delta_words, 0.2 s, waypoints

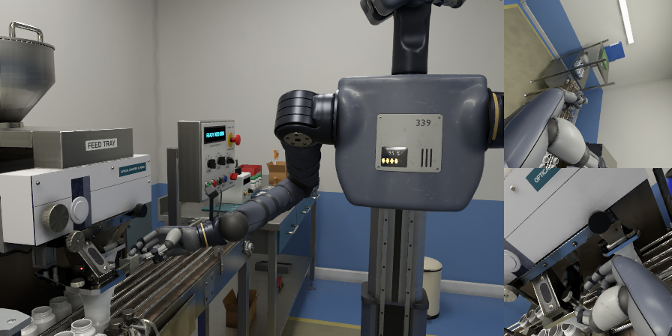R -244 305 912, -61 28 -74, -77 2 64, 18, tips 15 24 124, 15 69 125, 6 44 75, -10 40 66, -21 39 60. L 216 -221 627, -99 -13 -2, 3 -42 91, 96, tips 15 12 123, 21 -106 124, 4 -106 125, -13 -107 122, -28 -104 102. Camera 1380, 0 12 99, 100 0 0

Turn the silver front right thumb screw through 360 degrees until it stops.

R left 3 down 1 near 2 open 1t500500500i500500500m500500500r500500499l500500500 L right 0
